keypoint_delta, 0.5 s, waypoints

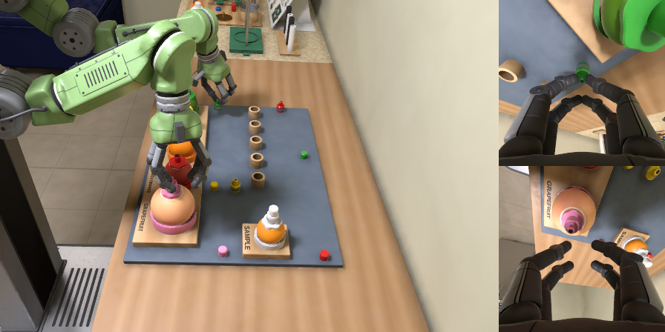R -98 572 612, 7 97 -22, 95 0 32, 29, tips 18 -22 147, 18 22 147, -18 22 146, -18 -22 147. L -39 671 1095, 23 94 25, -74 0 67, 8, tips 19 11 146, 18 -12 147, -18 -5 146, -18 6 145. Base. Camera 1604, 4 65 76, 100 -6 0

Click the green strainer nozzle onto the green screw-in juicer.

R566579458522491472521492494t500499500i500501500m500501500r500499500 L452416472476501505472501526t499493497i500513495m500508497r500492497 B500500500
